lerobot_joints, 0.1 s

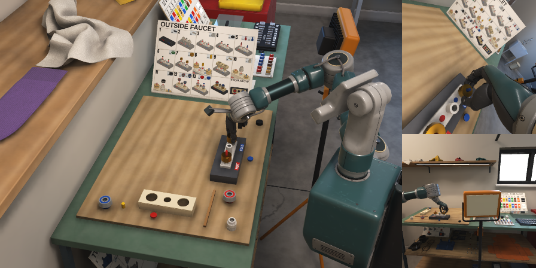R joints 112 58 -120 113 -119 88 -69, 528 -296 89, -1 -1 -100, 57 -82 0, 28, tips 14 24 125, 24 68 126, 6 66 125, -10 40 60, -21 39 54. Torso joints 677. Base. Camera -121 940 1152, 42 -67 -60, -85 -53 0
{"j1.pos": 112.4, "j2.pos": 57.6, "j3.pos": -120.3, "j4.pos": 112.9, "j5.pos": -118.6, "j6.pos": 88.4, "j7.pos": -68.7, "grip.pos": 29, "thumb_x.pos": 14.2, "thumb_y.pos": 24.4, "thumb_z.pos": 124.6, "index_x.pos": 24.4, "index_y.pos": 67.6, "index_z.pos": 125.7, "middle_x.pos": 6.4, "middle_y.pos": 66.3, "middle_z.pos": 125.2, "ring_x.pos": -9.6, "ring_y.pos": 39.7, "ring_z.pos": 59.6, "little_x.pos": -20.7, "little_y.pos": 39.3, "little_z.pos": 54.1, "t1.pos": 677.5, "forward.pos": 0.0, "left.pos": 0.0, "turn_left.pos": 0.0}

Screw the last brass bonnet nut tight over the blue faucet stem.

{"j1.pos": 109.6, "j2.pos": 49.0, "j3.pos": -118.5, "j4.pos": 102.8, "j5.pos": -106.6, "j6.pos": 101.5, "j7.pos": -45.3, "grip.pos": 13, "thumb_x.pos": 17.1, "thumb_y.pos": 43.6, "thumb_z.pos": 119.5, "index_x.pos": 22.8, "index_y.pos": 58.4, "index_z.pos": 123.5, "middle_x.pos": 6.1, "middle_y.pos": 58.8, "middle_z.pos": 122.5, "ring_x.pos": -9.7, "ring_y.pos": 39.8, "ring_z.pos": 58.1, "little_x.pos": -20.7, "little_y.pos": 39.3, "little_z.pos": 53.0, "t1.pos": 677.9, "forward.pos": -0.1, "left.pos": -0.1, "turn_left.pos": 0.0}
